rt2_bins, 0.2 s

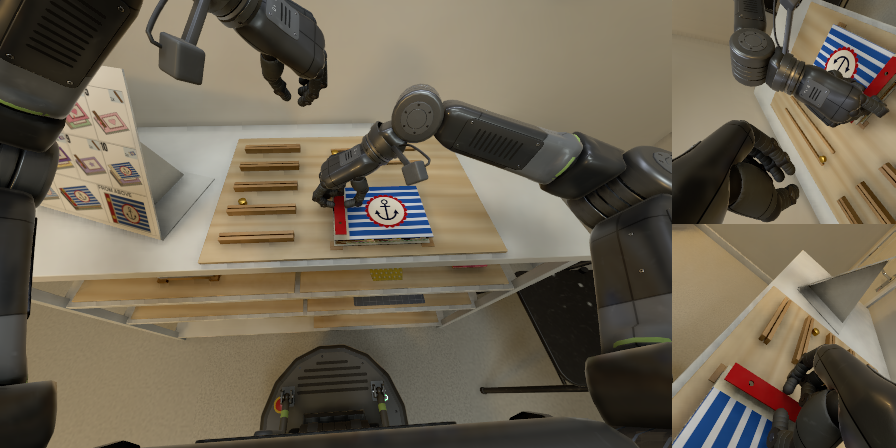R 439 -29 904, -1 4 -100, 1 100 4, 9, tips 17 30 107, 18 62 108, 6 45 64, -10 41 58, -21 41 52. L 519 41 1093, 55 15 -82, -3 99 16, 10, tips 15 -35 124, 21 -59 126, 4 -59 125, -12 -60 122, -28 -62 109. Base. Head -3 47. Camera 142 -5 1271, 57 -4 -82, -5 -100 1

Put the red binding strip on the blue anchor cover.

0 127 127 126 128 128 128 255 128 128 128 128 128 128 128 128 128 128 128 128 128 128 128 128 128 128 128 128 128 229 128 128 128 128 128 128 128 128 128 128 128 128 128 128 128 128 128 128 128 128
